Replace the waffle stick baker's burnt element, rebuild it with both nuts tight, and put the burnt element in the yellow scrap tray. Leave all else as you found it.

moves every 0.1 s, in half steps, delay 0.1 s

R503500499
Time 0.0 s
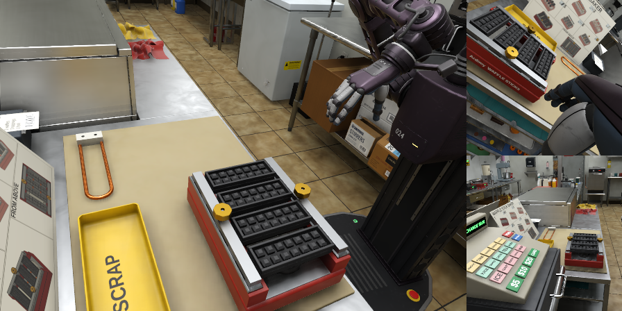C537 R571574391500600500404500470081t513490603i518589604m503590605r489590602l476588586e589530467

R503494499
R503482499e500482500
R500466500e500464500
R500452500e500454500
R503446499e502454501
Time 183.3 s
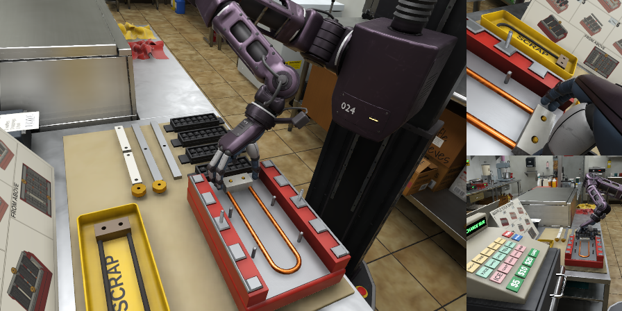C537 R513599370509598480409499458067t512499605i520578605m505579605r492533555l482533549e491525433

R451456515506500502500i500487500m500488500e503474563
R422480524507500505500t500511500i500488500m500488500
R401498528508500507500t500510500i500495500m500495500e486526580
R392516531510500508500t500503500i500495500m500495500e482548574
R390526530512502509500t500503500i500498500m500497500e480564569
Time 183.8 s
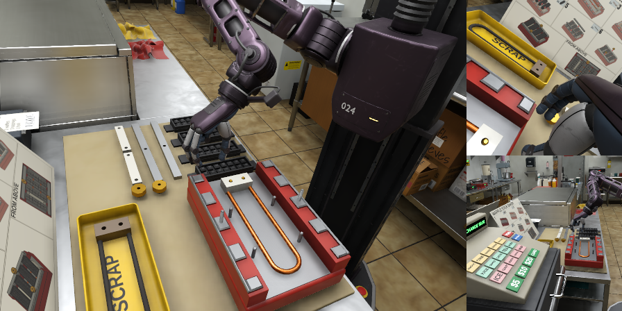C537 R493595376505599486410498457036t512515605i520563605m505564605r492533555l482532550e490527451

R393534532510502508500t500503500i500498500e484572558
R395538532510502508500t501518496i499491499m500492498r500501499l501501499e488570547
R396540531510500508500t501507499i500496500m500496499r500501500l501500500e493556540
R399542529510500508500t500498500i500501500m500501500r500500501e496552528
R413538524508500507500e497540518
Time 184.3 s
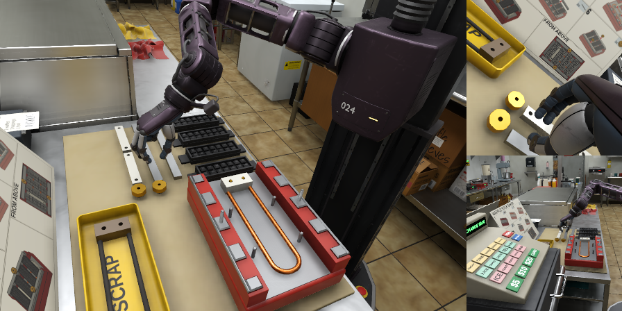C537 R466605385499600495409497458021t513524603i519557605m505558604r492534555l483533550e487542462

R437528519506500507500m500503501
R467514509
R488504504
hold
hold
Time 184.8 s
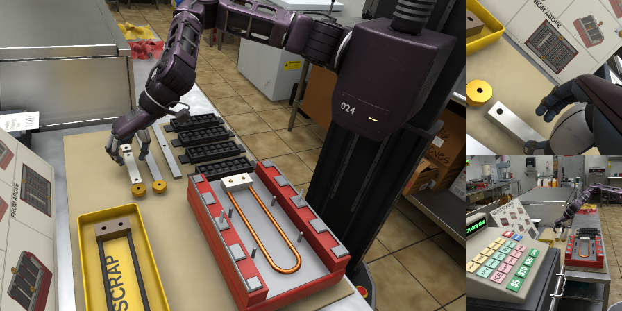C537 R457609388497600498410496457031t513518604i519561605m505561605r492534556l483532550e487545463

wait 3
R503500497
hold
hold
R503498499
hold
hold
R502512501500502500500
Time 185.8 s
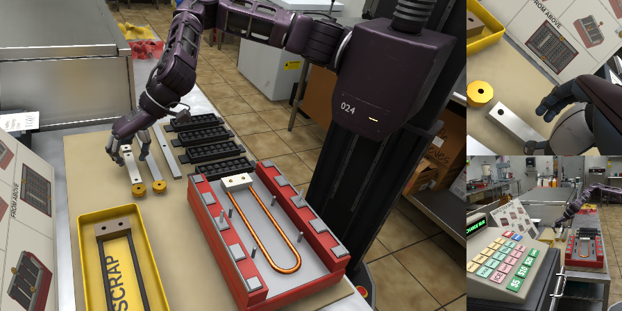C537 R457609388496600498410496458031t513518604i519561605m505561605r492534556l483532550e487545463

R503526503
R504532501
R502526501
R502514501
hold
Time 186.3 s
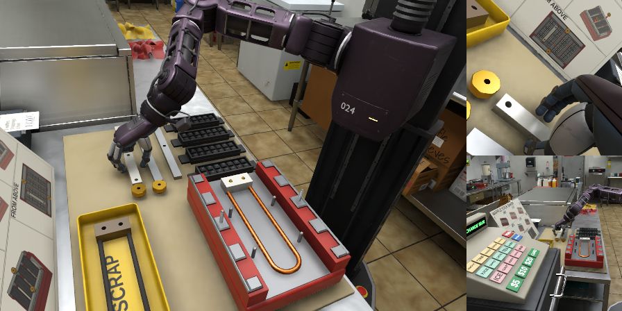C537 R457615388497600498409496458031t513518604i519561605m505561605r492534556l483532550e486548462

R503500499
Rt500505500i500496500m500495500
hold
Rt500505500i500496500m500495500
Rt500504500i500496500m500495500
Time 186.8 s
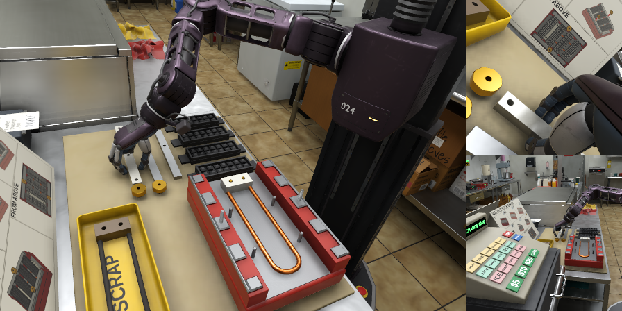C537 R457616388497600498409496458022t513522604i519557605m505556605r492534556l483532550e486548462

Rt500504500i500496500m500495500
Ri500496500m500495500
Rt500499500i500495500m500501500
Rt500506498i500498499m500497498r500500499
Rt501513496i499496498m500494497r500500498l500500498
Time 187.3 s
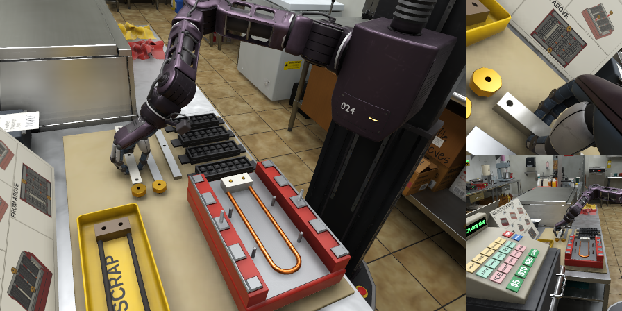C537 R457615388497600498409496458018t513523605i520553606m505554605r492534556l483532550e486548462

Rt502519494i499494497m499491496r500500497
Ri499493498
R502492501t502516495i499492498r500500497l501500498
R502484501
R503474499r500500498l501500498
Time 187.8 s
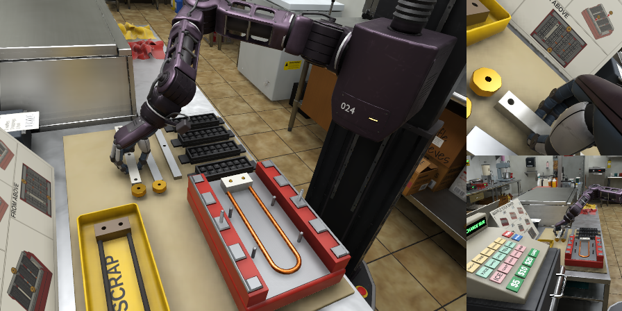C537 R457615388497600498409496458015t513526604i519554605m505553605r492533552l483533547e486548462

R503470499t501516495m500492497r499500498l500500498
R502478501
R502490501r500500498l500500498
hold
hold
R514474491500494500500r500501499l500501499
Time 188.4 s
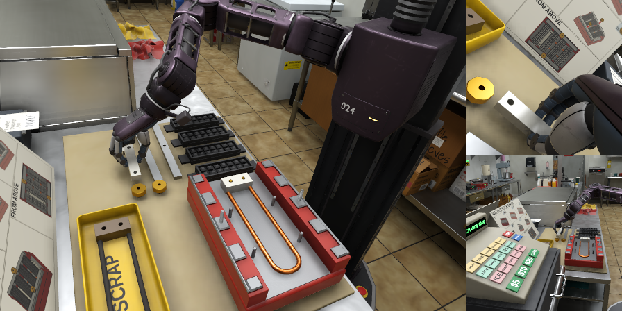C537 R457610388497600498409496458015t513525604i519553605m505553605r492533549l483533544e487546463

R529448481500484500500e504474501
R550434464500470500500
R568436451500460500500
R580446443500452500500r499501499l500501499
R585452441500448500500
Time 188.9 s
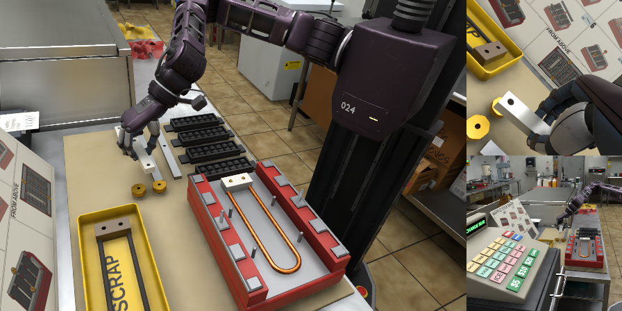C537 R468598380497600497421496439015t513526604i519553605m505553605r492534548l482534544e487540462

R588458438500446500500e501468468
R588462438500446500500
R592466435500444500500
R592472435501444498500t500516495r500501499l500501500
R589478436501444498500
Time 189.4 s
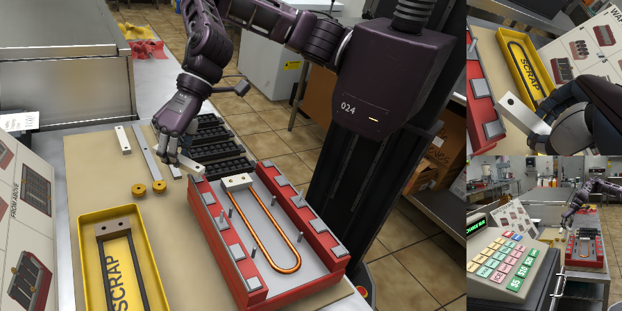C537 R489588364498600497457496410015t513526604i519553605m505553605r491535547l482535543e487533451

R589482436498446499500e507480438
R592486435498444499500
R594490434498444499500
R594498434501444498500
R594508434500444500500
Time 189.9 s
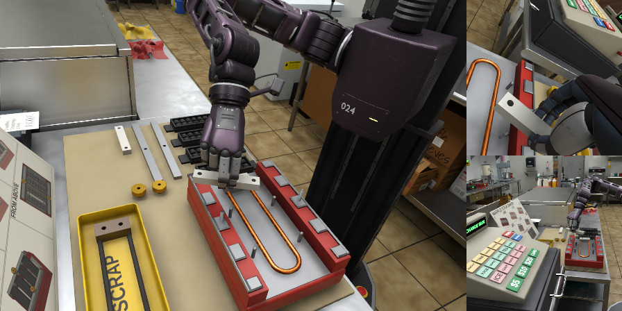C537 R510585349500600496500496400015t512525604i519553605m505553605r491536547l482535543e489530437

R587522437498446499500
R579538445498452499500e516536420
R556548461498466499500e512538440
R531550480500482500500e507532466
R511532494e501522485
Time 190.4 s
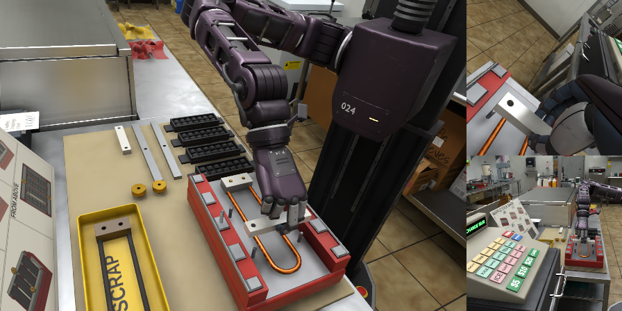C537 R529592334502600497541496409015t512525604i519553605m505553605r491536547l482535543e492537417

R504512500e499510497
R502498501498500499500e499500502
hold
hold
hold
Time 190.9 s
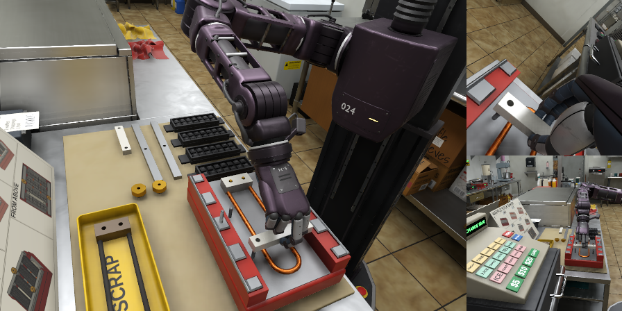C537 R530596333502600496544496410015t512525604i519553605m505553605r491536547l482535543e492540415

hold
hold
R502500501
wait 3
R503506499502504501500
R504514500501506503500
R504518500
R504516501500502500500
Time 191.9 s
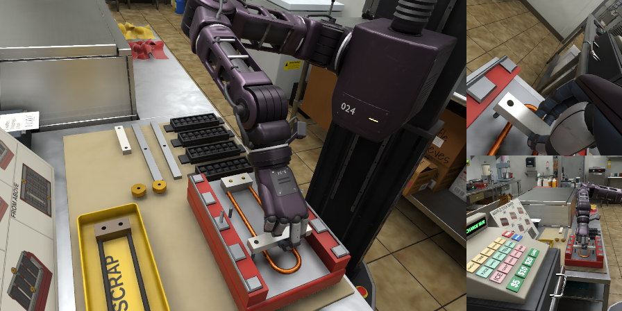C537 R530599333501600497541497409015t512525604i519553605m505553605r491536547l482535543e493540414

hold
hold
hold
R503508499
R503518499t502512496i499494498m500494498
R502516501t500504499i500498499m500498499
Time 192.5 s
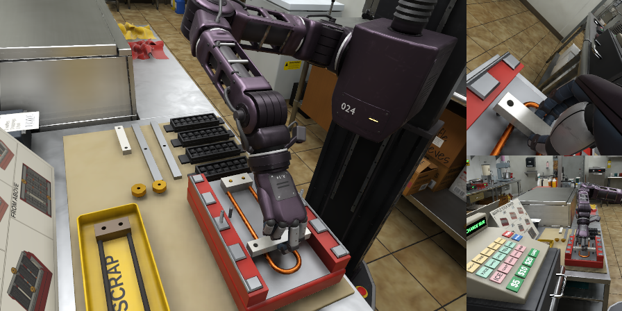C537 R530601334502600497541496409015t512525604i519553605m505553605r491536547l482535543e492542414

R502508501t500499500i500501500m500501500
Rt500497500i500503500m500503500
Rt500495500i500505500m500505500
Rt500493500i500507500m500507500r500500503l500498502
Rt500495500m500505500r500499503l500499502
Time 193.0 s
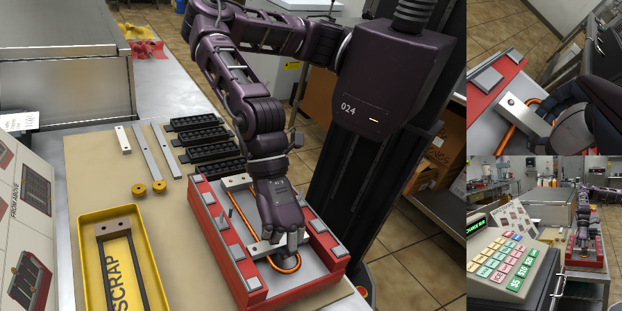C537 R530603334502600497541496409023t512521604i519557605m505557605r491536547l482535543e492542414

Ri501503500r500498506l500499504
R502488501t501499500r500500504l500499503
R501470503499502502500r500500503l501498503
R488460515499508502500r500500502l501499503
R465462536500520500500r500500502e488466549
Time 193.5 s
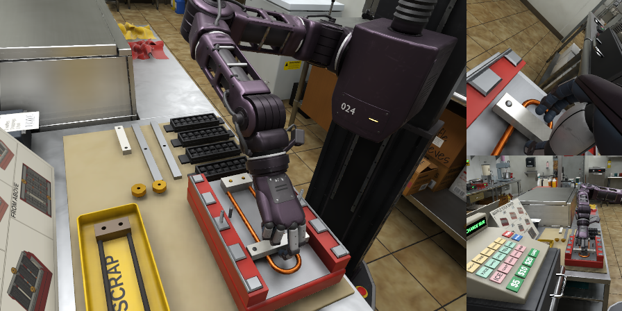C537 R530599334501600497540496408031t513517604i520561605m505561605r492535553l482533547e492539416

R439470558500532500500e479468576
R425480572500540500500r500500501l500500501e477476592
R418486578500542500500e479490599
R418492580502542501500r500499501e485496599
R418496580502544501500e490502599
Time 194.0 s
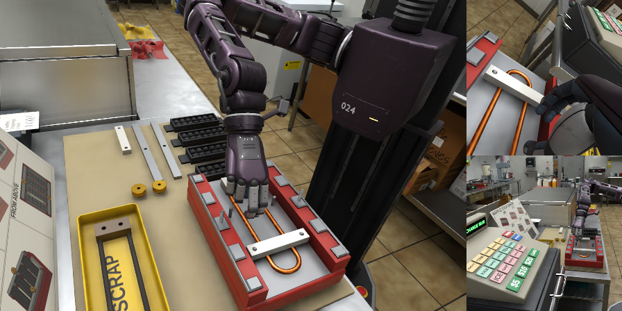C537 R513593350501600496511496401031t513517604i520561605m505561605r492534555l482533550e487535439

R418498580502544501500e496510595
R418500578502544501500e500514594
R416502579502544501500e504518594
R416504579502544501500e508522589
R416506579502544501500e513522584
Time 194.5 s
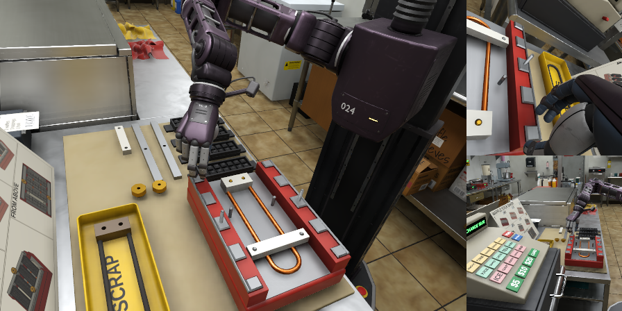C537 R494593369500600496477496403031t513517604i520561605m505561605r492534556l482533550e487537458

R416508579502544501500
R416508579501544503500
R417512577501544503500
R416514579500544500500
R417516577500544500500
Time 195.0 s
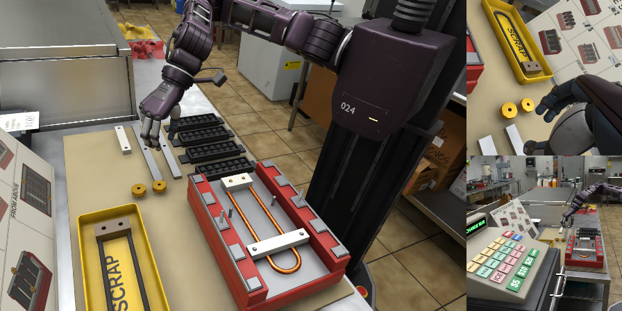C537 R470596391498600497439496421031t513517604i520561605m505561605r492534556l482533550e492546479

R417520575502542501500
R417528575502542501500
R420536574502542501500
R432542564501536503500
R453546544501526503500
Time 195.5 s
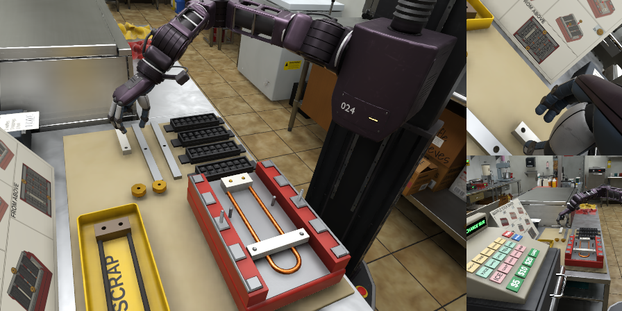C537 R449603411498600498414497449031t513517604i520561605m505561605r492534556l482533550e496551486

R474538524502514501500
R490520509500506500500
hold
hold
hold
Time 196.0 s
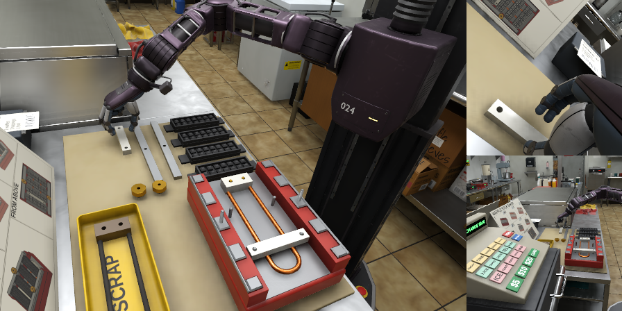C537 R444609416497600498410497457031t513517604i520561605m505561605r492534556l482533550e496552486

hold
hold
R501498496
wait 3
R503514499
R503528499
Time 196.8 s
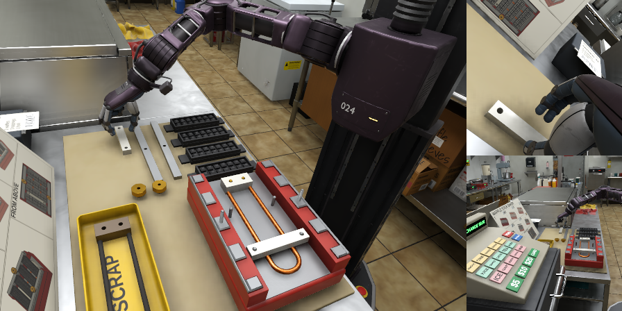C537 R444609415497600498410497457031t513517604i520561605m505561605r492534556l482533550e496552486

R503532499
R501526498
R503516499
hold
hold
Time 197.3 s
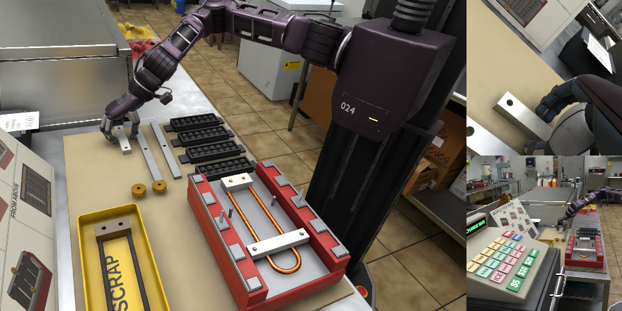C537 R444616415497600498410497457031t513517604i520561605m505561605r492534556l482533550e495553485

Rt500504500i500496500m500495500
hold
Rt500504500i500496500m500495500
Rt500504500i500496500m500495500
Ri500496500m500495500
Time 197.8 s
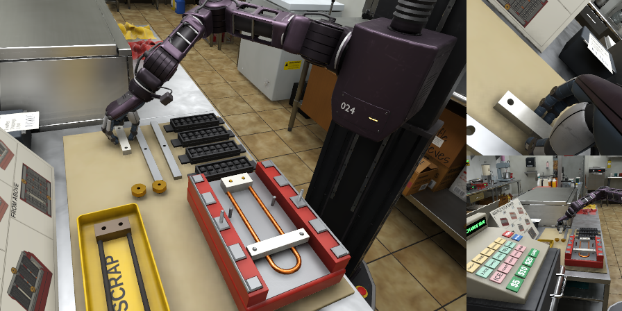C537 R444616415497600498410497457022t513522604i520557605m505556605r492534556l482533550e495553485

Rt500503500i500496500m501500500
Rt500503500i500496500m500501500
Rt500499500i500495500
Rt500505499i499498499m500495499r500500499
Rt501512496i498495498m500492497r500500498l500501498
Rt501519494i498493497m500490496r500500497l501500498
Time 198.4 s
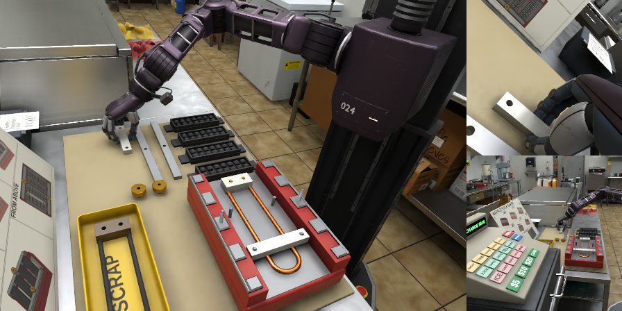C537 R444616415497600498410497457017t513523604i520553605m505553605r492534555l482533550e495553485

R500494500
R500486500i499492498r500500498l501501498
R503474499r500500498l501500498
R503470499r500500498
R503476499r500500498l500500498
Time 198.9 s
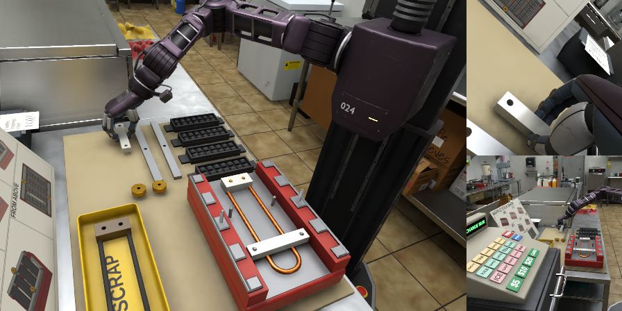C537 R444612415497600498410497457015t513525604i519553605m506553605r492534552l483533546e495553486

hold
Rr500500498l500500498
hold
hold
R518486486500490500500r500501498l500501499
R538474469500480500500
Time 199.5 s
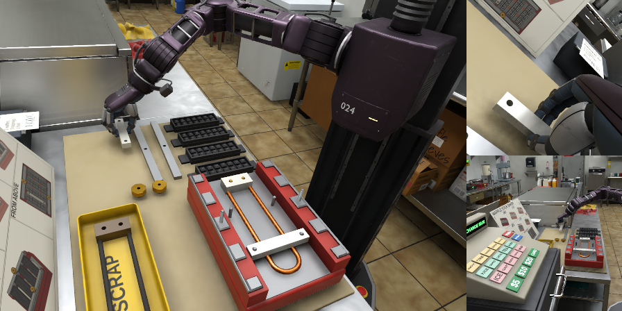C537 R444611415497600498410497457015t513525604i519553605m506553605r492533549l482533544e496553486

R562464451499466502500
R577464440499456502500
R587466435500452500500e495486490
R588468433501450498500r500501499l500501500e491480484
R589470431500450500500e488478476
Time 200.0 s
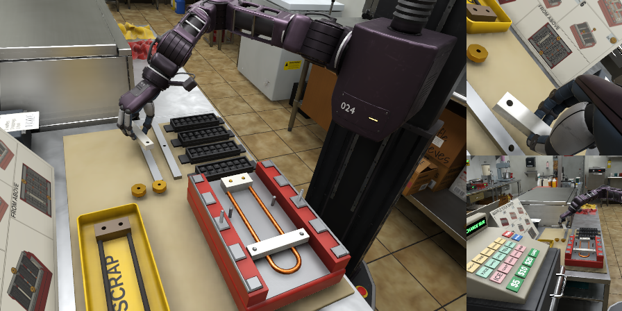C537 R459603403497600497426496433015t513525604i519553605m506553605r492534548l482534543e495551485

R589472431500450500500
R589474431501450498500
R589476431501448498500
R589478431499448497500
R589478429498448499500e483470438
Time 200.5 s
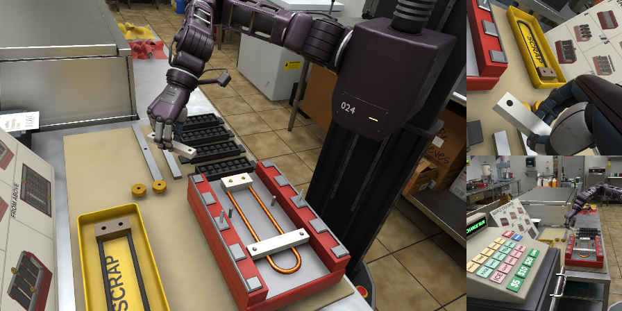C537 R483596384499600497466497406015t513525604i519553605m506553605r492535547l482535543e490544473

R589482429500450500500
R589484429500450500500
R591486430499448497500
R589490431499448497500
R589498431498450499500e497486407
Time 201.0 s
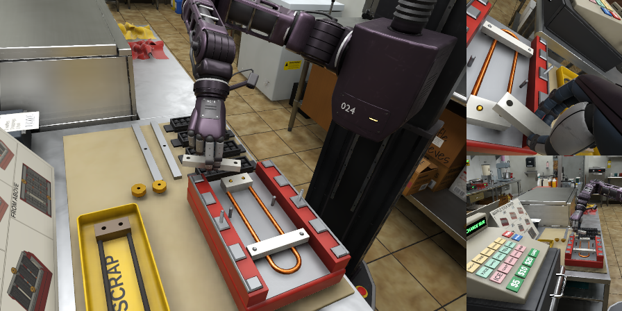C537 R503592368500600497506497400015t513525604i519553605m506553605r492535547l482535543e487539457

R585508434500452500500e500496406
R566520451500464500500e503504426
R542528469498476499500
R518520488
R508508497
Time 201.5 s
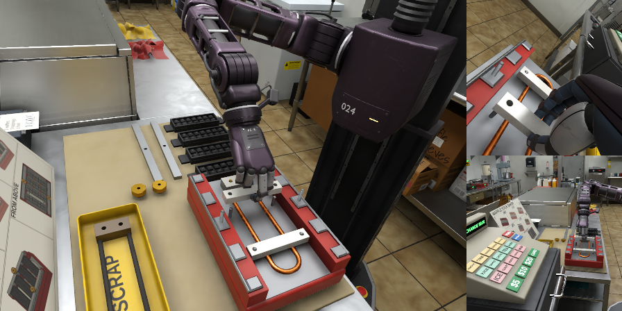C537 R520595354502600497540497409015t513525604i519553605m506553605r492535547l482535543e487538437

R503500499500500500500
hold
hold
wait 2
R504498501
hold
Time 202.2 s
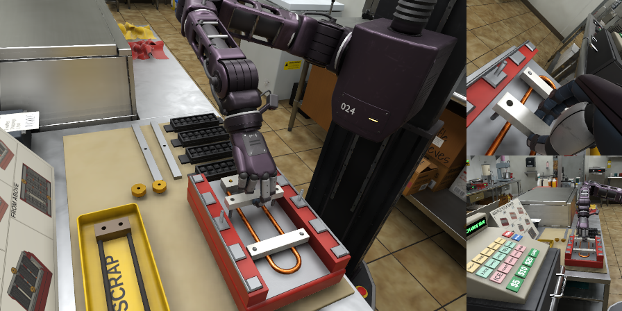C537 R521596354502600497542496409015t513525604i519553605m506553605r492535547l482535543e487539436

hold
R502500501
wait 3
R502506501
R502514501501500498500
R502516501
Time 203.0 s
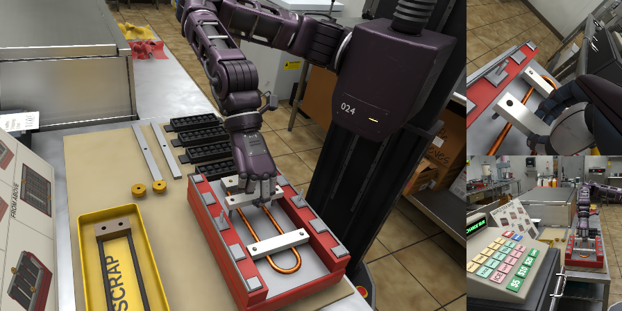C537 R521598354503600497542496409015t513525604i519553605m506553605r492535547l482535543e486540436

R503514499
R503508499
hold
hold
hold
R502508501
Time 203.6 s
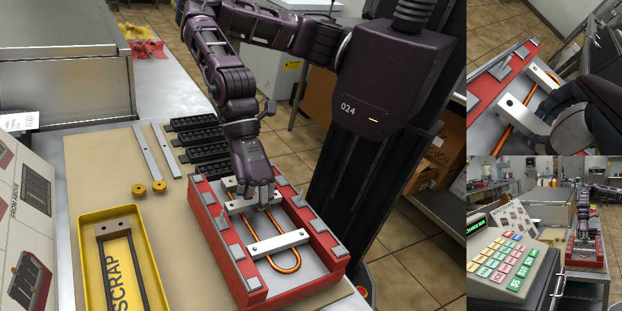C537 R521600354503600497542496409015t513525604i519553605m506553605r492535547l482535543e486541436

R502516501501500503500t502512496i500494498m499494498r500501500
R503514499t500504499i500498499m500498499
R503506499t500499500i500501500m500501500r500499500
Rt500497500i499503500m500503500r500499500
Rt500495500i499505500m500505500
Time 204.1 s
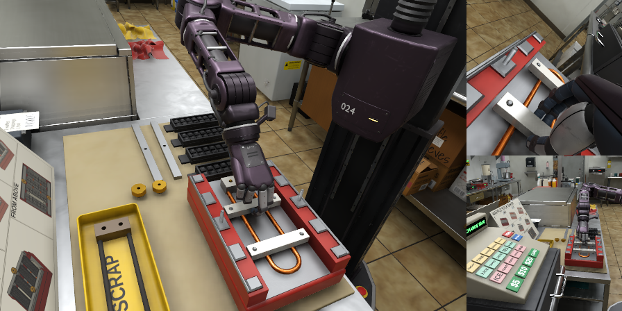C537 R521602354502600498542497409019t513523604i520554605m506554605r492535547l482535543e486542435

Rt500493500i500508500m500508500r500500503l500499501
Rt500496500i501506500m500506500r500499503l500498504
Rr500499506l500499503
R502490501l500499502
R501472503r500499503l500500501
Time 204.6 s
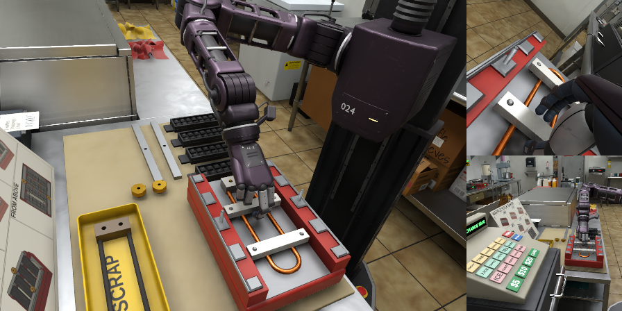C537 R521602354502600498542497409031t513518604i520561605m506561605r492534552l482534546e486542435

R495462519498500499500t500490500i500510500m500510500r500500502l500500501
R484466547l500500501
R472476577498500499500r499500502l501499503e496498595
R464488598498500499500t500496500e500510616
R460498604496500499500e509524626
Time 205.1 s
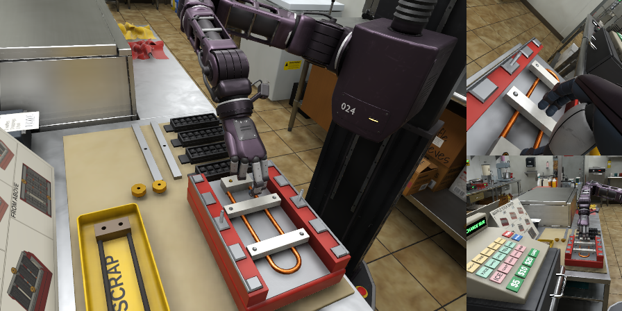C537 R517595365502600496542495409050t513508604i520571605m506571605r492533555l482533549e486541447

R458504608
R458506608498498499500
R458508608498498499500
R458512608499500497500
R459514606499500497500
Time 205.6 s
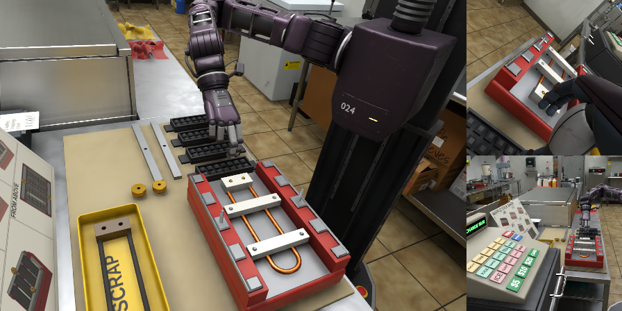C537 R505597395504600492542491410051t513507604i520571605m506571605r491533556l482532550e494551484

R459514606498498499500
R458516608498498499500
R456518607498500499500
R456522607498500499500e565532559
R457524606498500499500
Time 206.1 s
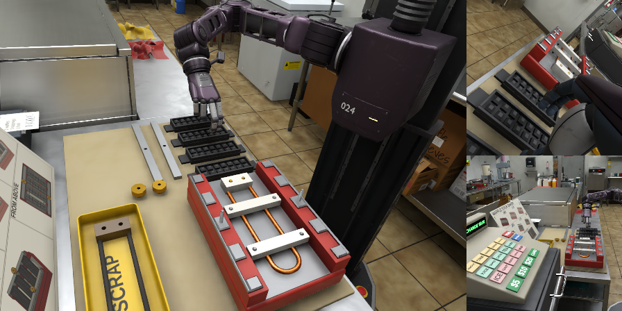C537 R495601422505599489542488410051t513507604i520571605m506571605r491533556l482532550e511559504

R457528606499500497500
R462532593499500497500
R471534570
R483528543e512492509
R493514519e503490503
